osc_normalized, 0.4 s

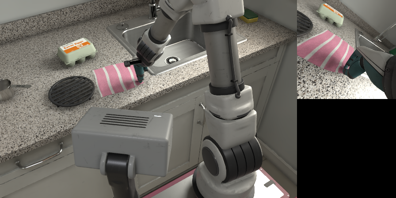R 787 -109 930, 0 0 -100, 98 -21 0, 0, tips 16 40 122, 17 52 123, 7 44 64, -10 43 57. Camera -6 271 1625, 65 -34 -68, -49 -87 -4

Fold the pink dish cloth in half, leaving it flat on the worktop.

[-0.047, 0.011, 0.113, -0.003, -0.023, 0.000, 0.65, -0.002, -0.087, 0.012, -0.004, 0.087, 0.014, 0.000, 0.001, 0.040, 0.000, -0.008, 0.033]
